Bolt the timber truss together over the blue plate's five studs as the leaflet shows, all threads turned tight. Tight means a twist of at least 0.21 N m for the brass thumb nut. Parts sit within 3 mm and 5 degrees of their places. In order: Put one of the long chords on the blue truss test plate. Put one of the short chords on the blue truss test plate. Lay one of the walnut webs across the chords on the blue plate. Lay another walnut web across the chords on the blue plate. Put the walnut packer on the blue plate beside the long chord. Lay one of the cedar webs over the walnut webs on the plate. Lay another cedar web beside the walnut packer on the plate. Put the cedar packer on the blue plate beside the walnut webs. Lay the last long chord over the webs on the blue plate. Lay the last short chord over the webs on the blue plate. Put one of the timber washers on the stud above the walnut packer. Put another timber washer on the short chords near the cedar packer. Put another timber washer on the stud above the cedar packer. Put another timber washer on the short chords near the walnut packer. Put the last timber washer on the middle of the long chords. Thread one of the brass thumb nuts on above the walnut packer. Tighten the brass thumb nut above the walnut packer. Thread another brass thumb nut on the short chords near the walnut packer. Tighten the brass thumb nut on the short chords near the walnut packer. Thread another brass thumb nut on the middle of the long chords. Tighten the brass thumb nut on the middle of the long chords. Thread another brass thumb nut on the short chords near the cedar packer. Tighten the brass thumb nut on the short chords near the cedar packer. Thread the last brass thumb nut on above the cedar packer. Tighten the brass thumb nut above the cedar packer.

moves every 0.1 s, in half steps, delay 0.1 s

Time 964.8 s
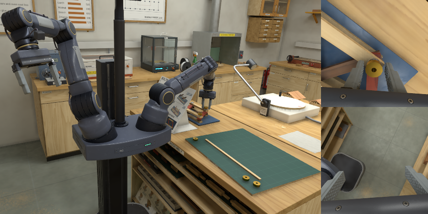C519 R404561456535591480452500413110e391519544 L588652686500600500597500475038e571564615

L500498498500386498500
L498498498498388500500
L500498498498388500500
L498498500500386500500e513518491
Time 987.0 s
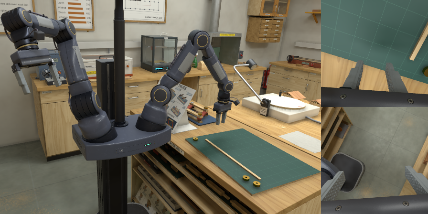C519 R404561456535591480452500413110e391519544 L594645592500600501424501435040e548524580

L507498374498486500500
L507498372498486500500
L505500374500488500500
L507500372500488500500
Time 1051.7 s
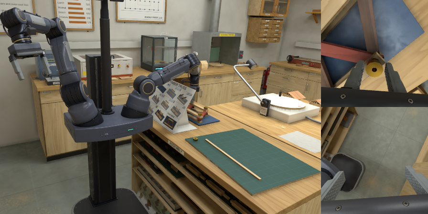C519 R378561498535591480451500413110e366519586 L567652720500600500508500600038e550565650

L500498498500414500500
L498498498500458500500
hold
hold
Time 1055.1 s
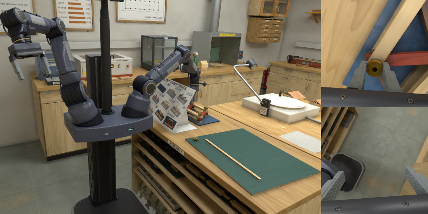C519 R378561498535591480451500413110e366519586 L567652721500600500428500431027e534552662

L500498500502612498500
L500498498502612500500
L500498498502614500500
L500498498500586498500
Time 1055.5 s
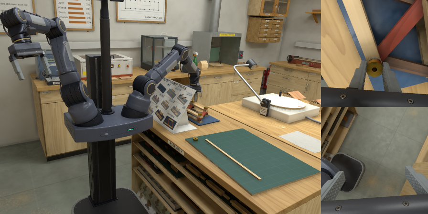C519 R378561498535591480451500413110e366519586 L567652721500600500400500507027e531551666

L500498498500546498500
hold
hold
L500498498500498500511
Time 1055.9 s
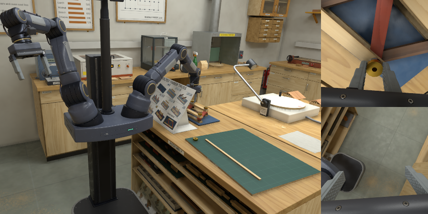C519 R378561498535591480451500413110e366519586 L567652721500600500407500537027e530551666

hold
hold
hold
hold
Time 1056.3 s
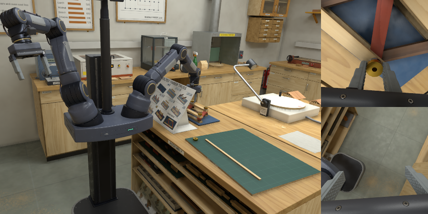C519 R378561498535591480451500413110e366519586 L567652720500600500407500536038e530551666

hold
L498498500500492500500
L498498500500454500500
L498500498500412500500
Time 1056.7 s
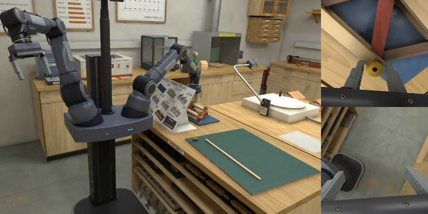C519 R378561498535591480451500413110e366519586 L567652721500600500405500530038e530551666

L499500496500392500500
L500498498500388500500
L500498498500388500500
L498498498500388500500
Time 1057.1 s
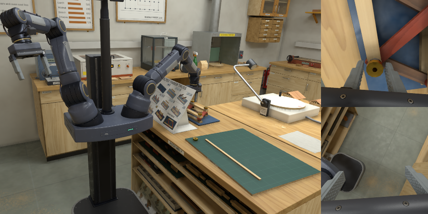C519 R378561498535591480451500413110e366519586 L567652721500600500412500452038e534552663

L498498498500388500500
L500498500500388500500
L500500498500388500500e523512483
L500500498500390500500
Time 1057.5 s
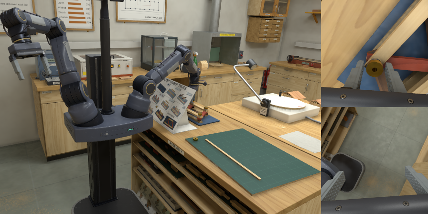C519 R378561498535591480451500413110e366519586 L567652721500600500477500403038e538554659

L500498498498386500500
L498498500498388500500
L498498500500388500500
L498498498500390500500
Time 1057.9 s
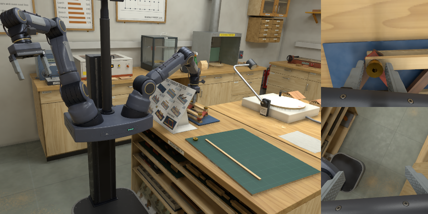C519 R378561498535591480451500413110e366519586 L567652721500600500557500418038e541556657

L498498498500386500500
L500498498500386500500
L500500498500388500500
L500500498500388500500
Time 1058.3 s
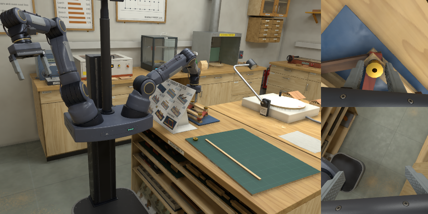C519 R378561498535591480451500413110e366519586 L567652721500600500599500489038e545559654

L498498500500388500500
L498498498500388500500e517518484
L498498498500386500500
L500498498500388498500
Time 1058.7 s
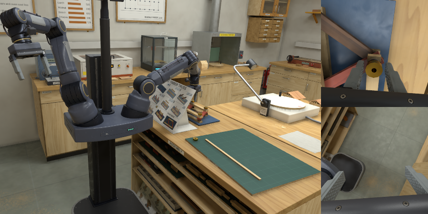C519 R378561498535591480451500413110e366519586 L567652720500600500574500567038e548562651

L500498500500388498500
L498498500500390500500
L498498500500388500500
L500500498498394500500
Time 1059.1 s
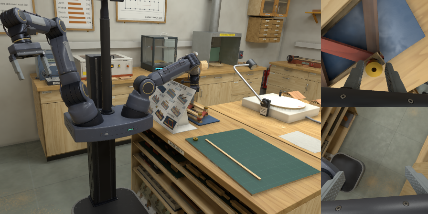C519 R378561498535591480451500413110e366519586 L567652721500600500499500600038e550565649

L500498498500434500500
L498498498500476500500
hold
hold
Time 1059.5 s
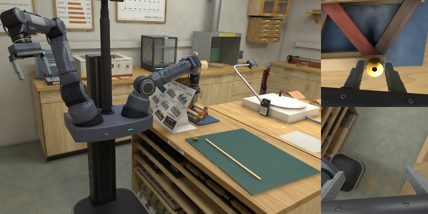C519 R378561498535591480451500413110e366519586 L567652720500600500460500591038e551566649

L500498500500502500485
hold
L498498498
hold
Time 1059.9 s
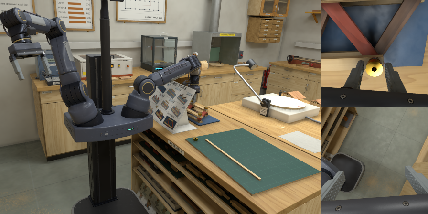C519 R378561498535591480451500413110e366519586 L568652720500600500460500592028e551566649

hold
hold
L498498498500506500494
L498498498502546500500e500498500
L498498498502590500500
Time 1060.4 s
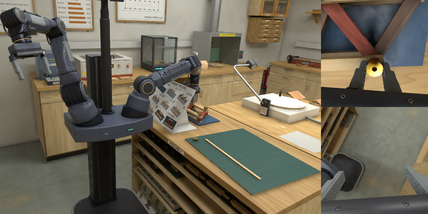C519 R378561498535591480451500413110e366519586 L568652720500600500466500594027e551566649

L498498498502610500500
L496498501502612500500
L496498501502614500500
L496498501502612500500
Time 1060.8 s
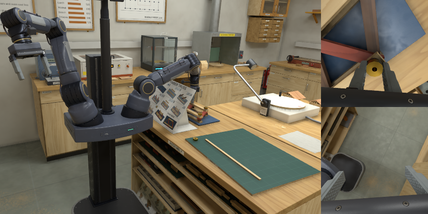C519 R378561498535591480451500413110e366519586 L568652720500600500544500590027e548563651

L498498500502614500500
L498498502502612500500
L498498502502612498500e490490510
L498498502502614498500
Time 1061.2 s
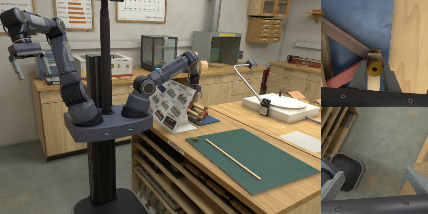C519 R378561498535591480451500413110e366519586 L567652720500600500596500527027e546560653

L498498502502614500500
L500498502502612498500
L500498502502614498500
L500498502502612498500
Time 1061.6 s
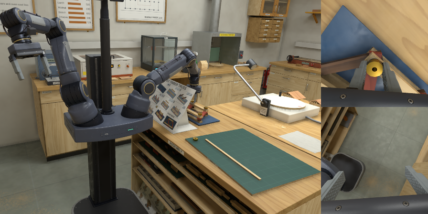C519 R378561498535591480451500413110e366519586 L567652720500600500583500445027e542557656

L500498502502612498500
L500498502502614498500
L502498502502612500500
L502498502502614500500
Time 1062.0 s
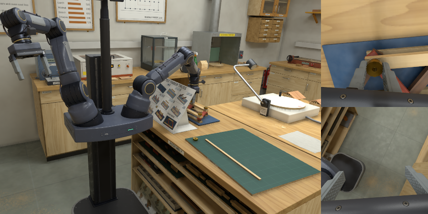C519 R378561498535591480451500413110e366519586 L567652720500600500514500401027e539554659

L502498500502612498500
L502498500500612498500
L502498500500612500500
L502498500502612498500
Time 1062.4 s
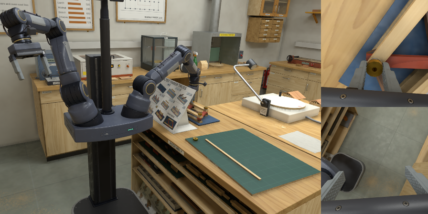C519 R378561498535591480451500413110e366519586 L567652721500600500435500424027e535553662

L502498498500612498500
L500498498500612498500
L500498498500612498500
L500498498500604498500
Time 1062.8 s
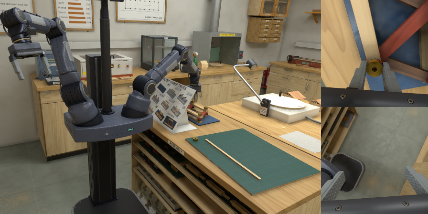C519 R378561498535591480451500413110e366519586 L567653721500600500400500497027e531551666

L500498498502566498500
L500498498500522498500
L500498498500504500500
hold
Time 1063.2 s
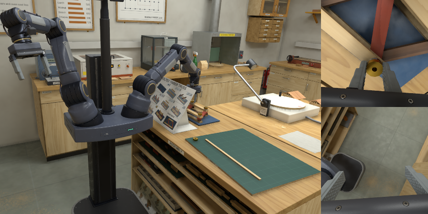C519 R378561498535591480451500413110e366519586 L567653721500600500407500537027e530551667

hold
L498498498500500500511
hold
hold
hold
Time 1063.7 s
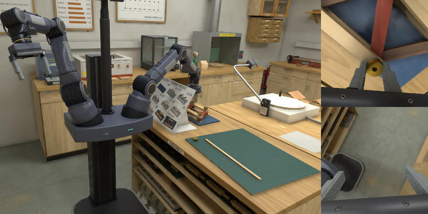C519 R378561498535591480451500413110e366519586 L567653721500600500407500537038e529551667

L500498498500492500500
L500498498500452500500
L500498498500410500500
L498498498500392500500e523504481
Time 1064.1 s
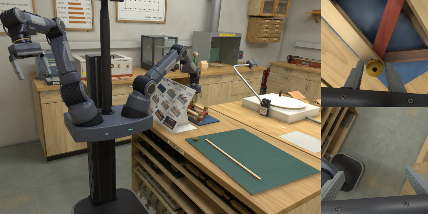C519 R378561498535591480451500413110e366519586 L567652721500600500400500503038e531551665

L500498498500388500500
L500500498500386500500
L498500498500388500500
L498498498500388500500
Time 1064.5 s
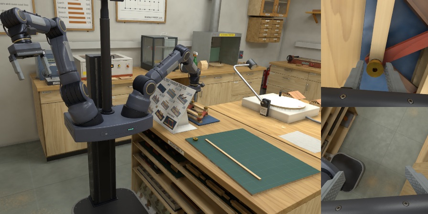C519 R378561498535591480451500413110e366519586 L567653720500600500431500427038e535553662

L500498500500388500500
L500498500500386500500
L500498498500386500500
L498498498498386500500
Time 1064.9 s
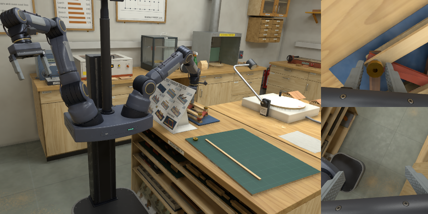C519 R378561498535591480451500413110e366519586 L567652721500600501509501400038e539554659

L498498498498388500500
L498498500500386500500
L498498498500388500500
L500500498500388500500
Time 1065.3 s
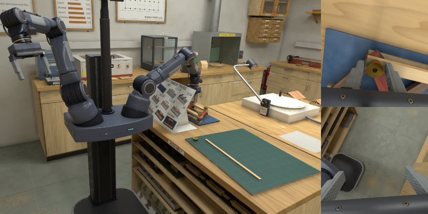C519 R378561498535591480451500413110e366519586 L567652721500600500581500441038e542557656

L500500498500390500500
L498498498500388500500e519518484
L498498498500388500500
L500498500500388500500
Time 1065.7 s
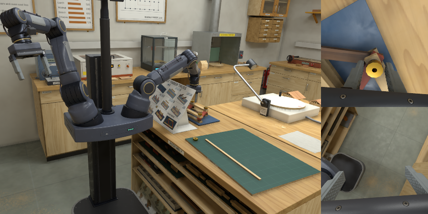C519 R378561498535591480451500413110e366519586 L567653720500600500598500521038e546560653

L500498500500388500500
L500498498500386498500
L498498498500388498500
L498498498498386500500
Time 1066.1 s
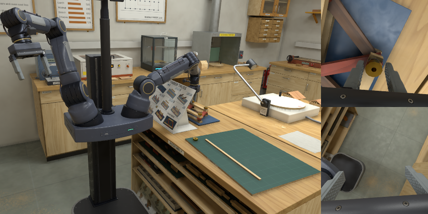C519 R378561498535591480451500413110e366519586 L567652721501600500549499587038e549563651

L498498498498388500500
L498500500500386500500
L498500498500396500500
L500498498500436500500e511514492
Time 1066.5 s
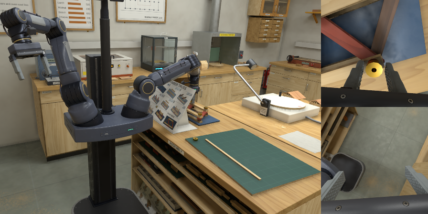C519 R378561498535591480451500413110e366519586 L567653720500600500469500595038e551566649

hold
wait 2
L498498500500500500485
hold
hold
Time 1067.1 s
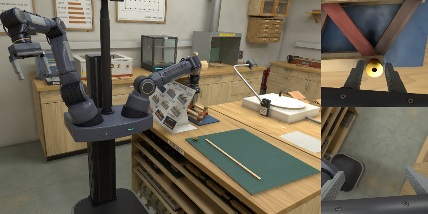C519 R378561498535591480451500413110e366519586 L567652721500600500460500592038e552567649

hold
hold
hold
L498498500502508500500
